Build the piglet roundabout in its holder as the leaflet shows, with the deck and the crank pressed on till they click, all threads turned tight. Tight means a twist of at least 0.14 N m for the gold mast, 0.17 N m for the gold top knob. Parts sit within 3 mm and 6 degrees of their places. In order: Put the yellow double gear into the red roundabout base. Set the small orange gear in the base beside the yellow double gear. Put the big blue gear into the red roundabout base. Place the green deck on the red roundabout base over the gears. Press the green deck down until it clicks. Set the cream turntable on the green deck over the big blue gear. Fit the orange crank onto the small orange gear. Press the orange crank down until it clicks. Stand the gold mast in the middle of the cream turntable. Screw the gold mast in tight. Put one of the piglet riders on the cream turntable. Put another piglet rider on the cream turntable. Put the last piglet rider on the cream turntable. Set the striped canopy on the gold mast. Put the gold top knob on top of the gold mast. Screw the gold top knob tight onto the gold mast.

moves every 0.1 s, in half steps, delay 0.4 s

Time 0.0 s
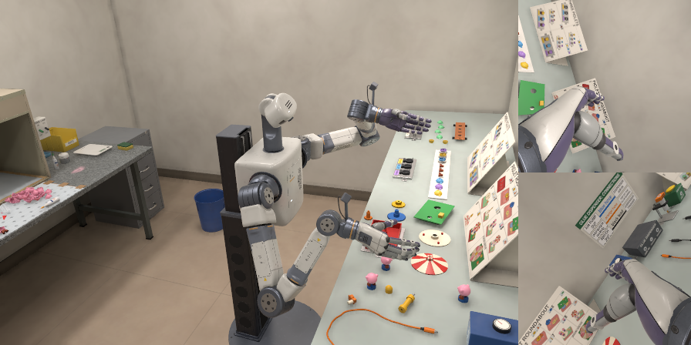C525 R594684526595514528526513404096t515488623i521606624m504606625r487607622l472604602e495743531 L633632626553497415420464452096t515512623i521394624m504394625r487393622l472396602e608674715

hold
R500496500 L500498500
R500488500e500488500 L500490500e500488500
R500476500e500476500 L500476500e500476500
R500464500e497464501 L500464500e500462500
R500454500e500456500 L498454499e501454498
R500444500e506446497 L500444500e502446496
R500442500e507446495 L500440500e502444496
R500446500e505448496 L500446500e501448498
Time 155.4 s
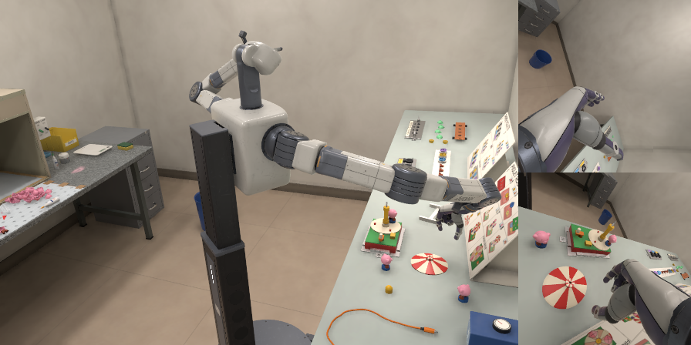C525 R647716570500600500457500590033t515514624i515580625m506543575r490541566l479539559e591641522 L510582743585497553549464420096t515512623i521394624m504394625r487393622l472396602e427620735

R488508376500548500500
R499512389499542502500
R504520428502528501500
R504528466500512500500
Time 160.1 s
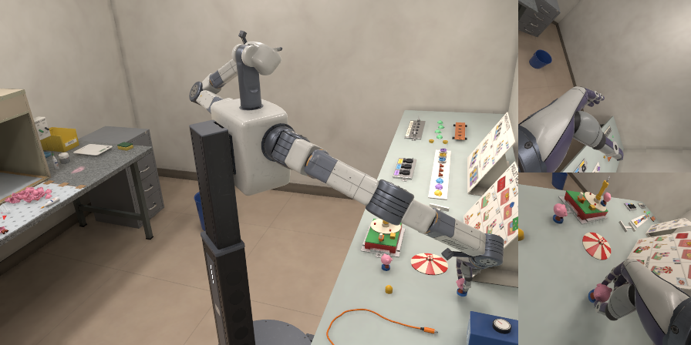C525 R641730525501600500506500600018t515523624i516569625m506544564r490541557l479540552e574640499 L509582743585497553549464420096t515512623i521394624m504394625r487393622l472396602e427620735

R463486587500424500500
R464488585500426500500
R466488586499426502500
R466488586499426502500
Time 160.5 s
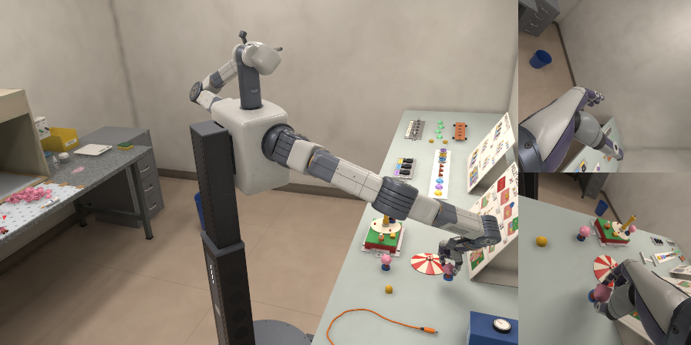C525 R635728541500600499460501592018t515524624i516569625m506545563r490542556l478541551e579641505 L510582743585497553549464420096t515512623i521394624m504394625r487393622l472396602e427620735

R466488586500424500500
R466488586500424500500
R466488586500426500500
R466488586500426500500
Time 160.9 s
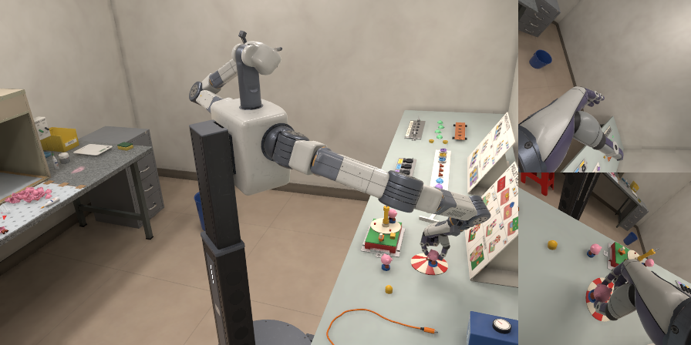C525 R628725557501600500422501562018t515524624i516569625m506545563r490542556l478542551e586641514 L509582743585497553549464420096t515512623i521394624m504394625r487393622l472396602e427620735

R466488586500424500500
R466488586500424500500e530492586
R466488586498426499500e526492588
R466488586498426499500
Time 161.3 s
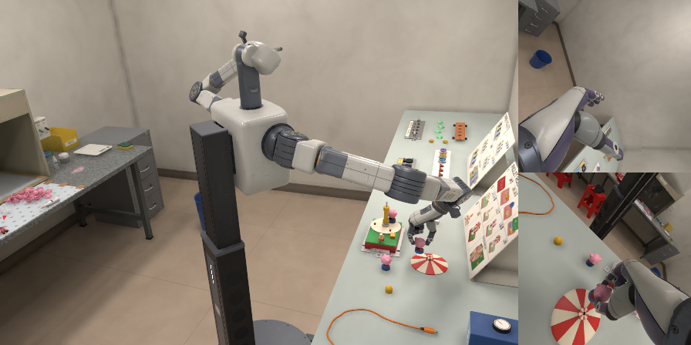C525 R621723575501600500401501512018t515524624i516569625m506545563r490542556l478542551e593641529 L509582743585497553549464420096t515512623i521394624m504394625r487393622l472396602e427620735

R464488585500426500500
R466488582499428502500
R469492576500434500500
R476500559500448500500
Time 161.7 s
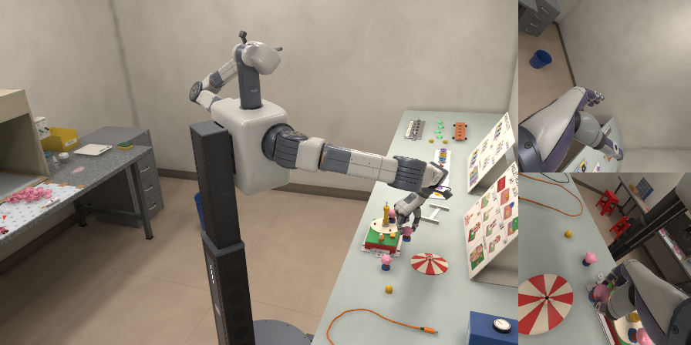C525 R616721589501600501405501468018t515524624i516569625m506545563r490542556l478542551e597640540 L509582743585497553549464420096t515512623i521394624m504394625r487393622l472396602e427620735

R485512537500468500500
R492518516500484500500
R497516505
R499508502500498500500
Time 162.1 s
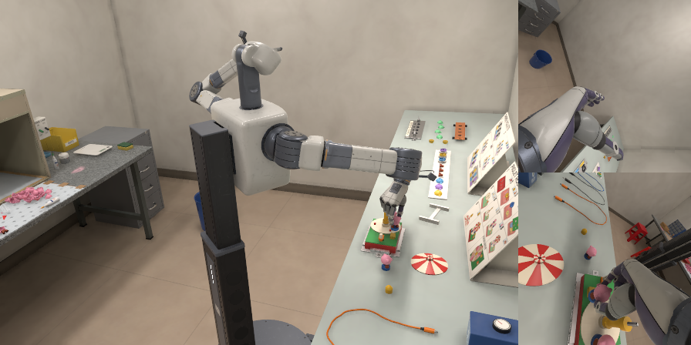C525 R610719605501600501430501429018t515524624i516569625m506545563r490542556l478542551e599640556 L509582743585497553549464420096t515512623i521394624m504394625r487393622l472396602e427620735

hold
hold
hold
hold
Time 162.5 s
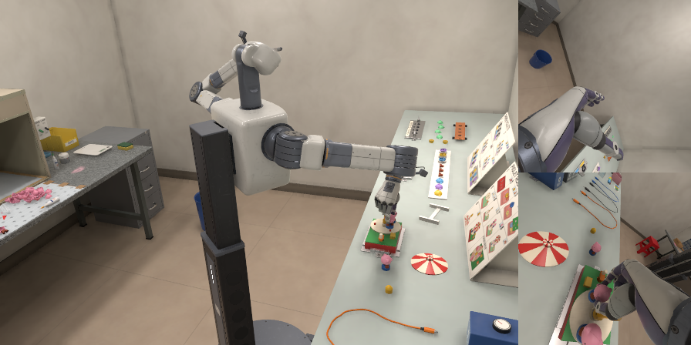C525 R608721610501600501442501419018t515524624i516569625m506545563r490542556l478542551e599641562 L509582743585497553549464420096t515512623i521394624m504394625r487393622l472396602e427620735

hold
R503506499
R504510497499502502500
R504514497
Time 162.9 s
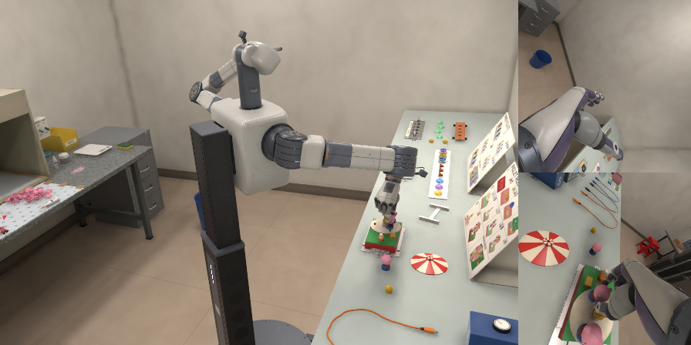C525 R608721610501600500442501419018t515524624i516569625m506545563r490542556l478542551e599641562 L509582743585497553549464420096t515512623i521394624m504394625r487393622l472396602e427620735

R503514499
R500514500
R500512500
hold
Rt501508498i500492498
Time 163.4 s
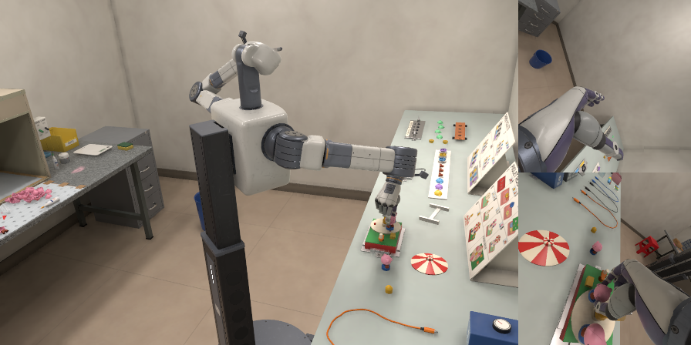C525 R608723610500600500441500419018t515524624i516569625m506545563r490542556l478542551e599642563 L509582743585497553549464420096t515512623i521394624m504394625r487393622l472396602e427620735

Rt500503500i500497500
Rt500499500i500501500
Rt500497500i501503500
Rt500495500i501505500
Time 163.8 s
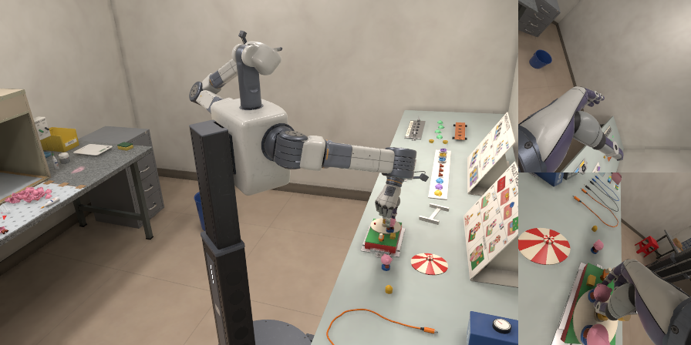C525 R608725610500600500441500419018t515524624i516569625m506545563r490542556l478542551e599643563 L509582743585497553549464420096t515512623i521394624m504394625r487393622l472396602e427620735

Rt500493500i500507500m500499505r500500503l501498503
Rt500496500i499505500m500498507r500499504l500499503
Rm500499507r500498507l500499504
Rm500500506r500500504l500499502
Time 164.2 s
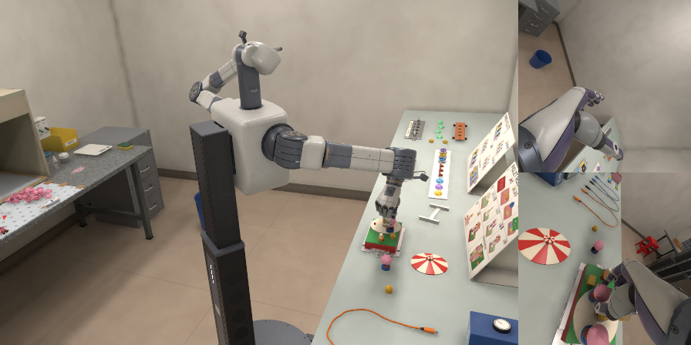C525 R608725610500600500441500419021t515522624i515571625m506545563r490542556l478542551e599643563 L509582743585497553549464420096t515512623i521394624m504394625r487393622l472396602e427620735

Rr500500503l500500502
Rr500500502l500500502
Rm500500501
Rr500500502l500500502
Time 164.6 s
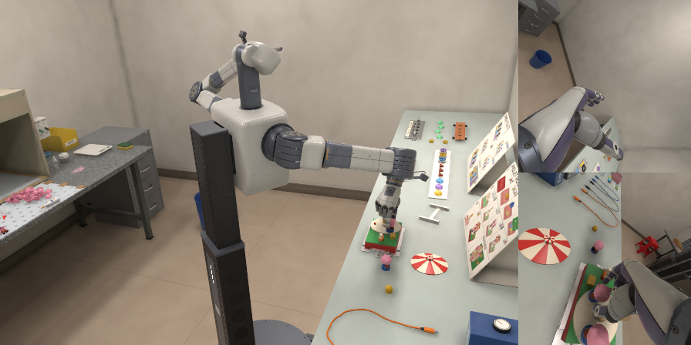C525 R608725610500600500441500419029t515516624i515577625m506543570r490541562l478541555e599643563 L509582743585497553549464420096t515512623i521394624m504394625r487393622l472396602e427620735

Rr500500502
R500490500r500499501l501500501
R500472500r500499501l501499502
R500454496498504499500t500497500i500503500l501499501
R497446489496514498500
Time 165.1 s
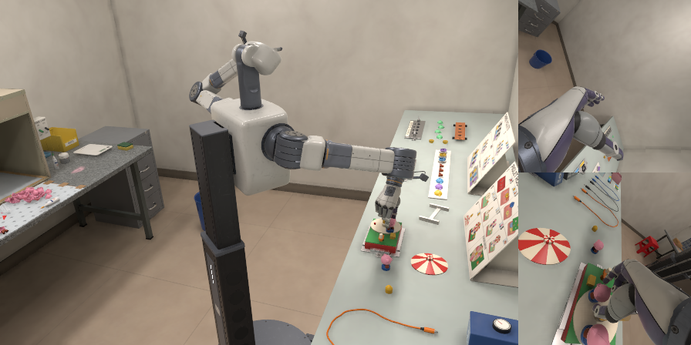C525 R608725610500600500441500419029t515516624i515577625m506543574r490541565l478540558e599643563 L509582743585497553549464420096t515512623i521394624m504394625r487393622l472396602e427620735

R493456478494530495500
R489474465490550493500
R487496457487562491500
R487506452485568490500
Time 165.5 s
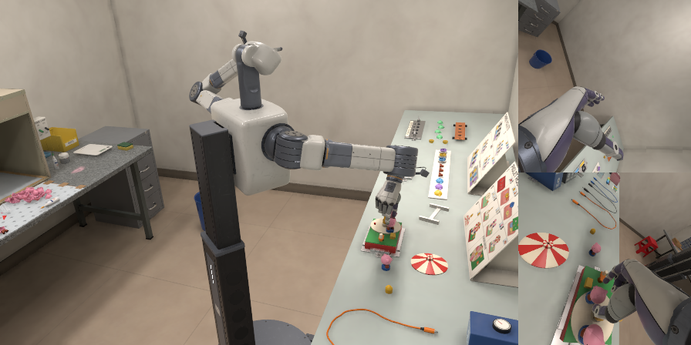C525 R608719609500600499440500420031t515515624i515579625m506543574r490540566l479539559e599641562 L509582743585497553549464420096t515512623i521394624m504394625r487393622l472396602e427620735

R487508452484570492500
R488508451483570493500e493500444
R488508451482570495500e491500443
R488510449481570497500e489498443
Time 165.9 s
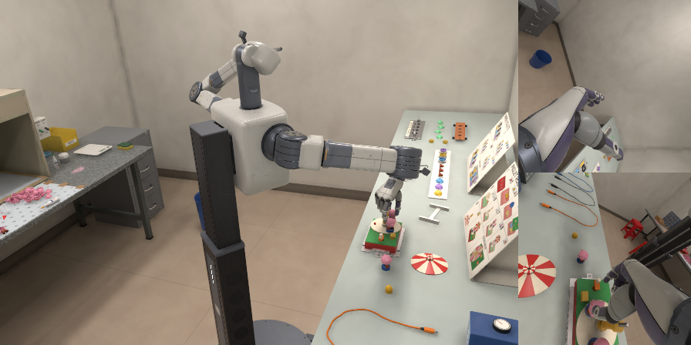C525 R606715602504600492418499443033t515514624i515580625m506543574r490540566l479539559e600638554 L509582743585497553549464420096t515512623i521394624m504394625r487393622l472396602e427620735

R488510449480572499500
R490508450481572501500
R489508451482570504500
R492508451483570507500
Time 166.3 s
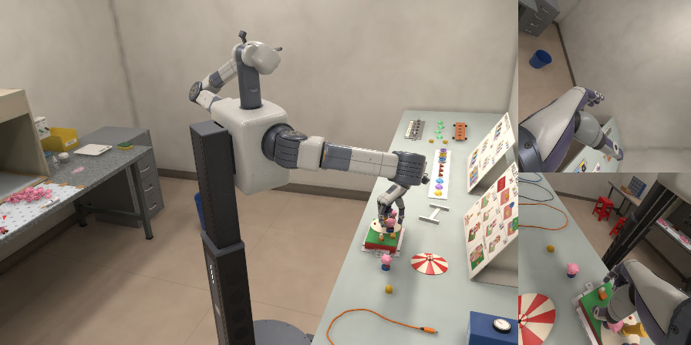C525 R604716593502598479401499485033t515513624i515580625m506543574r490540566l479539559e598639544 L509582743585497553549464420096t515512623i521394624m504394625r487393622l472396602e427620735

R491512448483568507500
R491516448485566508500
R489522456487552507500
R489526469494530503500
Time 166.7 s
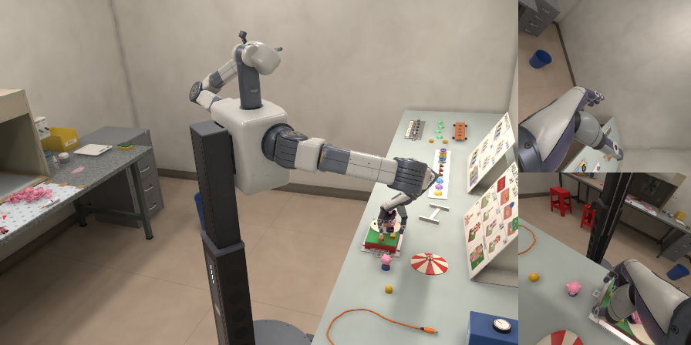C525 R601718583489594469405499531033t515513624i515580625m506543574r490540566l479539559e595639533 L509582743585497553549464420096t515512623i521394624m504394625r487393622l472396602e427620735

R490524484497512501500
R495516493
R499508497
hold
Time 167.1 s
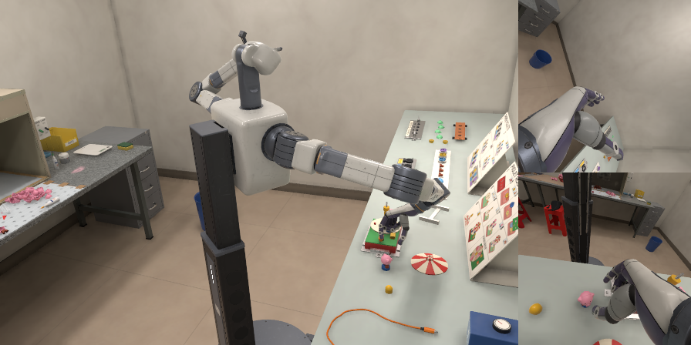C525 R599721574472590468424500565033t515513624i515580625m506543574r490540566l479539559e591640522 L509582743585497553549464420096t515512623i521394624m504394625r487393622l472396602e427620735

R498502499
hold
hold
hold
